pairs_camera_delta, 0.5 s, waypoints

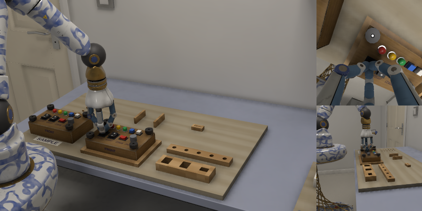R -178 75 1429, 6 89 45, 88 17 -45, 0, tips 0 -7 144, 5 3 144, -5 3 144. Base. Camera 766, -7 -90 -44

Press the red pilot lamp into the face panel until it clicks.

position x=+17 y=-25 z=+14 rotation rx=-0.7 ry=-2.9 rz=-2.0 grip=+7 thumb thumb_x=+0 thumb_y=+13 thumb_z=-7 index index_x=-16 index_y=-9 index_z=-12 middle middle_x=+17 middle_y=-9 middle_z=-12 | base forward=+0 left=+0 turn_left=+0.0
